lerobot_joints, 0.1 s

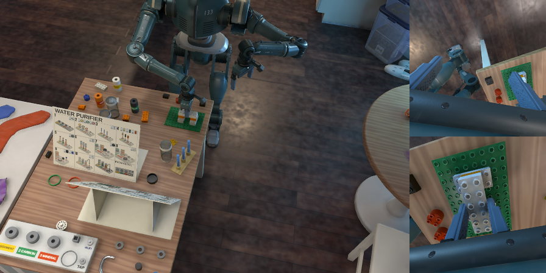R joints 76 7 -94 80 -103 82 -14, 452 34 65, 1 1 -100, 100 -3 1, 31. L joints 72 68 -57 127 95 -107 -66, 345 277 243, 0 0 -100, 83 -56 0, 110. Torso joints 376. Base. Camera 1658 308 1567, -58 -9 -81, -20 98 4
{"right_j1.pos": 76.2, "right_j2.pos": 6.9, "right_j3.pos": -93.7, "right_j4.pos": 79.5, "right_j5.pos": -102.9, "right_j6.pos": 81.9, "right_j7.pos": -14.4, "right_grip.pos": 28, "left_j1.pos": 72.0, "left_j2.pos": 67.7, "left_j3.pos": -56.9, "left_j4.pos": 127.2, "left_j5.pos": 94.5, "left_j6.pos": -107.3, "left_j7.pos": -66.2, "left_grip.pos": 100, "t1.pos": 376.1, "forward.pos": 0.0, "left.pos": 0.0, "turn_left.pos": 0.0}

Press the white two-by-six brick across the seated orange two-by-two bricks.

{"right_j1.pos": 76.1, "right_j2.pos": 7.5, "right_j3.pos": -94.1, "right_j4.pos": 80.8, "right_j5.pos": -103.3, "right_j6.pos": 81.7, "right_j7.pos": -13.5, "right_grip.pos": 38, "left_j1.pos": 72.2, "left_j2.pos": 67.8, "left_j3.pos": -56.7, "left_j4.pos": 127.4, "left_j5.pos": 94.9, "left_j6.pos": -107.5, "left_j7.pos": -66.0, "left_grip.pos": 100, "t1.pos": 375.0, "forward.pos": -0.1, "left.pos": -0.1, "turn_left.pos": 0.0}
